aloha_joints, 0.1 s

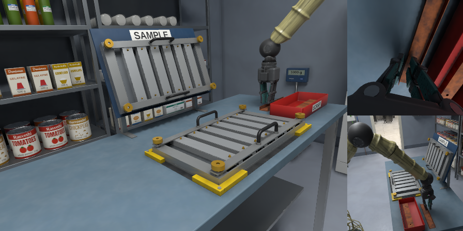R joints 143 36 -10 97 -33 -41 105, 688 -587 38, 0 0 -100, -93 36 0, 18. Torso joints 606. Base. Camera 577 499 295, 48 -83 -29, -87 -48 -8
[2.487, 0.629, -0.174, 1.696, -0.572, -0.711, 1.835, 0.16, 0.606, 0.000, 0.000, 0.000]

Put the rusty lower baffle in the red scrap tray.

[2.471, 0.631, -0.174, 1.697, -0.573, -0.692, 1.836, 0.16, 0.606, 0.000, 0.000, 0.000]
